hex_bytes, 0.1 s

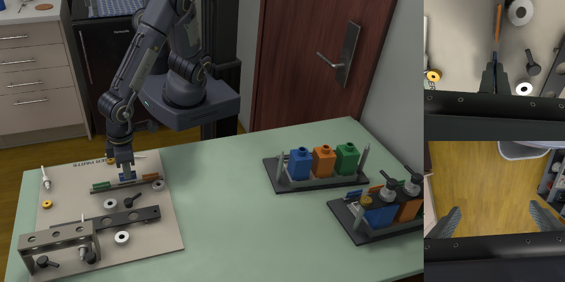R -462 470 1424, 0 100 0, 47 0 -88, 110. L -235 717 756, -1 100 0, 28 0 -96, 3. Base. Camera 775, 0 62 78, 100 -1 0

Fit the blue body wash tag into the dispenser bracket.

8008008008008008000009018077AA7FC7FE822FFC800800800
